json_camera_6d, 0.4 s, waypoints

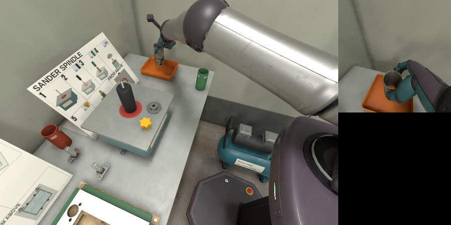R -54 -356 850, -46 34 82, 43 -72 54, 48, tips 16 13 124, 24 76 126, 7 76 125, -10 43 56, -22 42 51. Base. Camera 617, -1 -60 -80
{"arm": {"position": [-0.054, -0.356, 0.850], "rotation": [-0.776, -0.604, -0.182, 0.435, -0.722, 0.539], "gripper": 0.048, "thumb": [0.016, 0.013, 0.124], "index": [0.024, 0.076, 0.126], "middle": [0.007, 0.076, 0.125], "ring": [-0.010, 0.043, 0.056], "little": [-0.022, 0.042, 0.051]}, "base": [0.000, 0.000, 0.000]}

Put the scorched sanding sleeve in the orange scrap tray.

{"arm": {"position": [-0.055, -0.332, 0.879], "rotation": [-0.776, -0.604, -0.182, 0.435, -0.722, 0.539], "gripper": 0.034, "thumb": [0.017, 0.032, 0.121], "index": [0.023, 0.066, 0.123], "middle": [0.006, 0.069, 0.123], "ring": [-0.010, 0.043, 0.056], "little": [-0.022, 0.042, 0.050]}, "base": [0.000, 0.000, 0.000]}
